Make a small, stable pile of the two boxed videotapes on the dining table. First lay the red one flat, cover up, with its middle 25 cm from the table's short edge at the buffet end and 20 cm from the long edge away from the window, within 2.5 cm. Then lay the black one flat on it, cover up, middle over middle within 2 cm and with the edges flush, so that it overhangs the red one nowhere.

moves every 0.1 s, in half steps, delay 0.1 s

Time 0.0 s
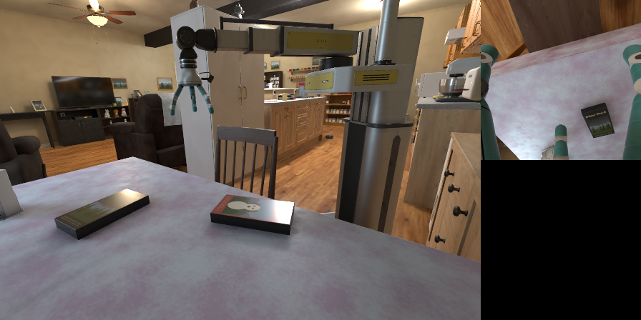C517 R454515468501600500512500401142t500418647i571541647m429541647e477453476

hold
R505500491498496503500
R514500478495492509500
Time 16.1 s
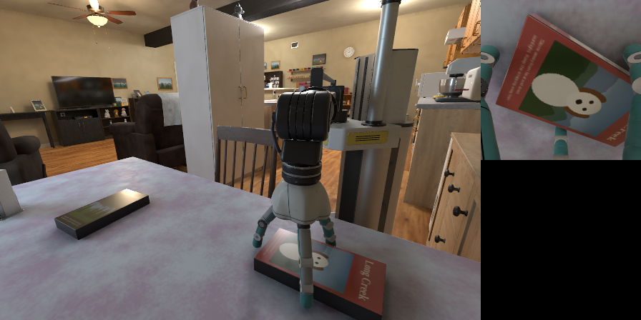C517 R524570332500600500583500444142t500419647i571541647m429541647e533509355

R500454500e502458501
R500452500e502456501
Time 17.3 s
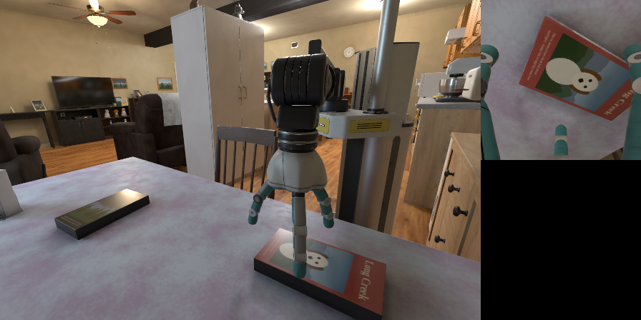C517 R520558334498600497580500440142t500419647i571541647m429541647e531497358

R411494549476534509500
R406492550476538509500
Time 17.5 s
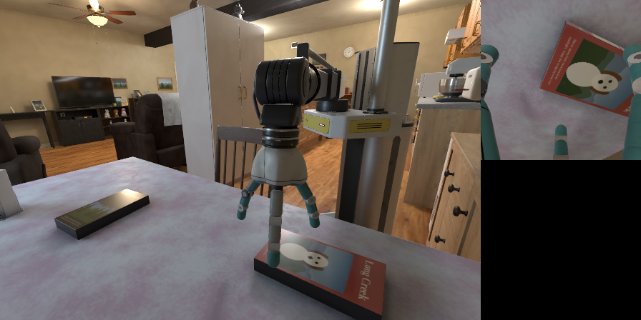C517 R512558338495599491573497432142t500419647i571541647m429541647e526497366

R404490554479538508500
R402490553481538507500
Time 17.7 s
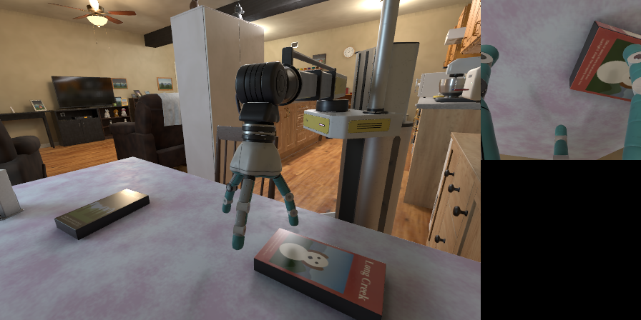C517 R502557343491598483563493423142t500419647i571541647m429541647e520497375

R402490553482536506500
R403490551485536505500
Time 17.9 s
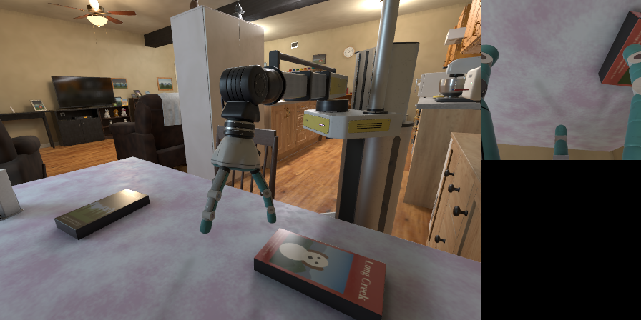C517 R491556349485596478552488415142t500419647i571541647m429541647e514497383

R403492551487538502500
R402496550491538499500
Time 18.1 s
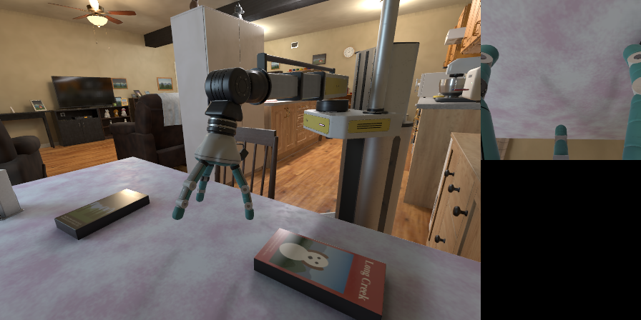C517 R478555355480594474537483409142t500419647i571541647m429541647e504497392

R402498550494536494500
R402502550497536493500
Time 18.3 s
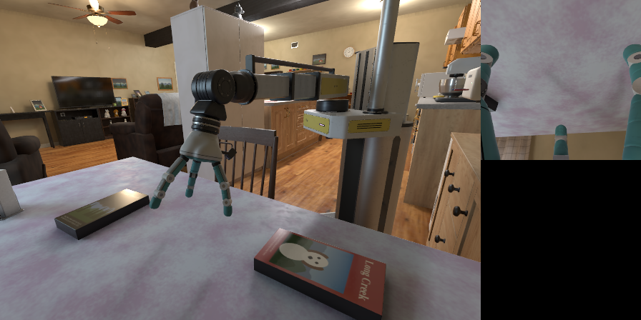C517 R470555359478594474527480406142t500419647i571541647m429541647e500497394

R402504550499536490500
R402506550503538488500
